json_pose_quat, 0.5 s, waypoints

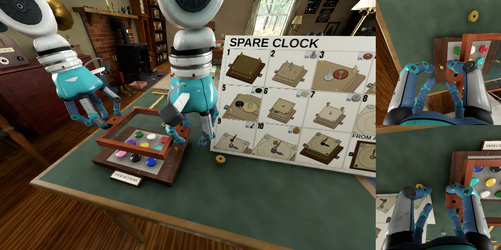R 360 -65 94, 2 -8 -100, 95 31 -1, 43, tips 0 -27 123, 29 0 123, 0 29 124, -27 0 123. L 466 151 85, -4 -20 -98, 32 -93 18, 36, tips 0 30 123, 19 0 120, 0 -19 120, -30 0 123. Base. Head -10 37. Camera 162 -16 271, 79 -14 -60, -17 -98 0
{"right": {"position": [0.360, -0.065, 0.094], "rotation": [0.029, 0.586, 0.809, -0.026], "gripper": 0.043, "thumb": [0.000, -0.027, 0.123], "index": [0.029, 0.000, 0.123], "middle": [0.000, 0.029, 0.124], "ring": [-0.027, 0.000, 0.123]}, "left": {"position": [0.466, 0.151, 0.085], "rotation": [0.098, 0.982, 0.159, -0.039], "gripper": 0.036, "thumb": [0.000, 0.030, 0.123], "index": [0.019, 0.000, 0.120], "middle": [0.000, -0.019, 0.120], "ring": [-0.030, 0.000, 0.123]}, "base": [0.000, 0.000, 0.000], "head": [-0.175, 0.646]}

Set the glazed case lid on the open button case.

{"right": {"position": [0.360, -0.064, 0.092], "rotation": [0.029, 0.587, 0.809, -0.026], "gripper": 0.028, "index": [0.004, 0.000, 0.112], "middle": [0.000, 0.002, 0.112]}, "left": {"position": [0.465, 0.153, 0.084], "gripper": 0.040, "thumb": [0.000, 0.027, 0.122], "index": [0.026, 0.000, 0.122], "middle": [0.000, -0.026, 0.122], "ring": [-0.026, 0.001, 0.122]}, "base": [0.002, 0.000, 0.000]}
